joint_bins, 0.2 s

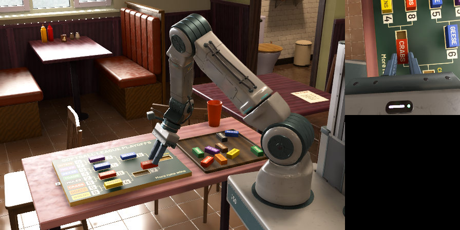R joints 47 47 -30 112 77 52 38, 326 -427 62, 48 8 -87, 18 -98 1, 24. Torso joints 436. Base. Camera 594 856 748, -24 -90 -37, -97 26 -1

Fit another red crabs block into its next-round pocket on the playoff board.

126 129 129 126 128 127 129 0 128 128 128 128
